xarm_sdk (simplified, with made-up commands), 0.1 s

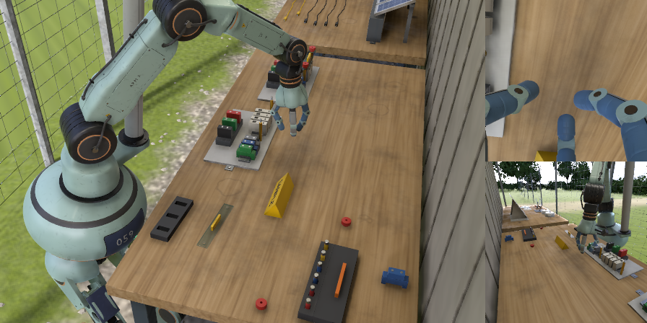R 276 482 81, 10 4 -99, 99 6 10, 32, tips 0 -38 147, 15 9 147, -15 9 147. Base. Camera 895 -664 935, -46 65 -60, 82 57 0
arm.set_servo_cartesian([276.3, 481.8, 80.6, 174.3, -1.8, 93.4])
arm.set_gripper_position(192)
arm.move_thumb(0.0, -37.7, 146.8)
arm.move_index(14.8, 8.8, 146.6)
arm.move_middle(-14.8, 8.7, 146.6)
base.move(0.0, 0.0, 0.0)

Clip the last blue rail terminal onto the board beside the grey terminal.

arm.set_servo_cartesian([326.1, 446.6, 80.7, 172.1, -3.5, 84.7])
arm.set_gripper_position(193)
arm.move_thumb(0.0, -37.4, 146.7)
arm.move_index(14.6, 8.6, 146.9)
arm.move_middle(-14.9, 8.7, 146.6)
base.move(0.0, 0.1, 0.0)
